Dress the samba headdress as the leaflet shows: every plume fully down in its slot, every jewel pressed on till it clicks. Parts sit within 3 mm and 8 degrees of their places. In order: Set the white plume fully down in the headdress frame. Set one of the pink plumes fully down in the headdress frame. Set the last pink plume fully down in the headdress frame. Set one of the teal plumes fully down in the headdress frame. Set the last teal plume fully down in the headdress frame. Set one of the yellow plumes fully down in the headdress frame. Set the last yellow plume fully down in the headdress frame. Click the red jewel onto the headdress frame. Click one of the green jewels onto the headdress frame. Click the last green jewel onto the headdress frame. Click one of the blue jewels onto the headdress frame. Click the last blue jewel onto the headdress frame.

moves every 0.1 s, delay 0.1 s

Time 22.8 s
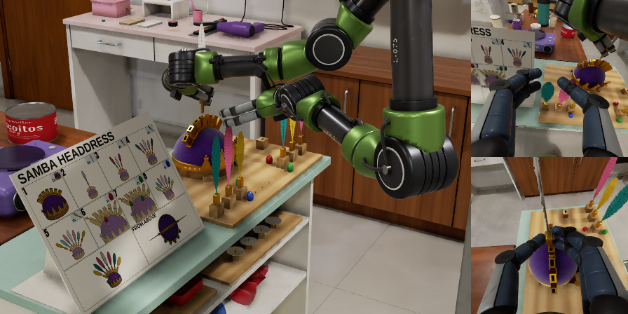C523 R475649713541558570586500450008t500487645i512512646m488512647e550597648 L495634636421541546551500586024t500521646i512480647m488480647e568613517

hold
hold
R501501500499505499500
R501502500499510499500
R500502501499510499500
R500502500
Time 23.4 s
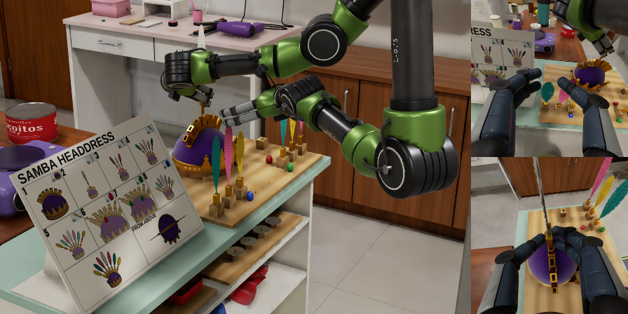C523 R475649713545559567583499445008t500487645i512512646m488512647e547595649 L496633636421541546550500586024t500521646i512480647m488480647e568613517

R501503500
R502503499
R502503499
R502503500
R501504500
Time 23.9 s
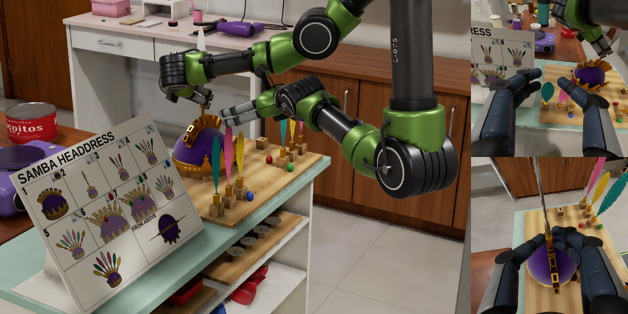C523 R475651713548559565581498441008t500487645i512512646m488512647e543591650 L495633636421541546551500586024t500521646i512480647m488480647e568613517

R501505500
R501506500
R501507499
R501506499
R501506499
